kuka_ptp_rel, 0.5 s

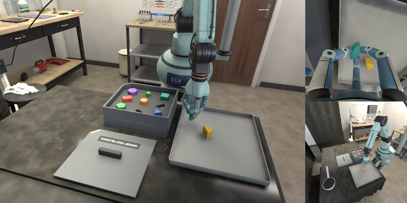R joints -16 29 123 -7 19 -51, 370 116 819, 1 0 -100, 29 96 1, 21, tips 0 -19 147, 15 10 146, -15 10 146. Torso joints 265. Base. Camera 1091 143 1280, -83 -23 -51, -29 96 3

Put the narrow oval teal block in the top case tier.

PTP_REL {A1 7.87, A2 -8.82, A3 -2.22, A4 4.42, A5 11.09, A6 -29.40}
GRIP(6.0)
SET_thumb({thumb_x 0.0, thumb_y 1.7, thumb_z -1.1})
SET_index({index_x -1.7, index_y -2.2, index_z -0.5})
SET_middle({middle_x 2.2, middle_y -2.0, middle_z -1.0})
